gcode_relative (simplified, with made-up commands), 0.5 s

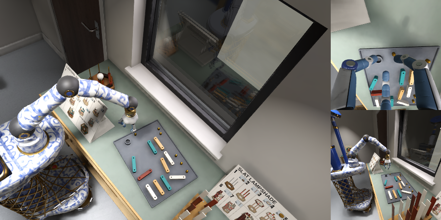R 530 -238 126, 0 1 -100, 74 -68 0, 43, tips 0 -30 147, 26 15 147, -26 15 147. Base. Camera 58 -762 1423, 47 30 -83, 71 -69 15

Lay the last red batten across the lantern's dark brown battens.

G91 G1 X-41.5 Y-128.9 Z-21.6 A0.0 B0.2 C-24.2 S43.3
